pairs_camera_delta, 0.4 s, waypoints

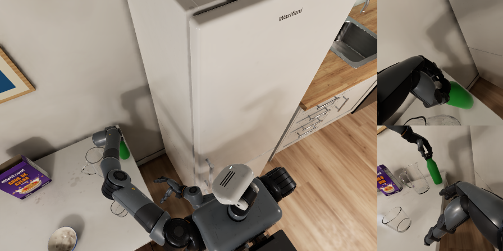R -160 360 1372, -78 51 35, -29 -81 52, 96, tips 17 -13 122, 29 106 123, 6 107 124, -18 107 121. L -416 78 1443, 5 54 84, 16 83 -54, 38, tips 17 -19 124, 26 -73 124, 6 -74 125, -14 -43 56. Camera 2217, -4 -54 -84

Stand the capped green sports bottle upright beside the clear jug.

R: position x=+1 y=+0 z=-1 rotation rx=+0.0 ry=-0.1 rz=+0.0 thumb thumb_x=+0 thumb_y=+0 thumb_z=+0 index index_x=+0 index_y=+0 index_z=+0 middle middle_x=+0 middle_y=+0 middle_z=+0 ring ring_x=+0 ring_y=+0 ring_z=+0 | L: position x=-10 y=-17 z=+18 rotation rx=-0.5 ry=-8.6 rz=-12.0 grip=-15 thumb thumb_x=+3 thumb_y=-29 thumb_z=-8 index index_x=-1 index_y=+15 index_z=-3 middle middle_x=+0 middle_y=+15 middle_z=-5 ring ring_x=+0 ring_y=+0 ring_z=+0
